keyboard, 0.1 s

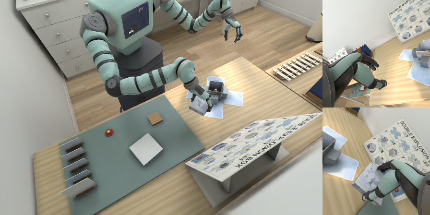R 142 623 472, 0 100 -1, 79 0 -61, 73, tips 13 -2 104, 17 84 105, 3 84 105. L 352 539 851, -2 96 -27, -75 17 64, 41, tips 13 -13 104, 18 -67 105, 3 -66 105. Base. Camera 740, -5 80 60, 100 7 0

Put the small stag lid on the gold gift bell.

R> d16 r1 w21 q3 x15
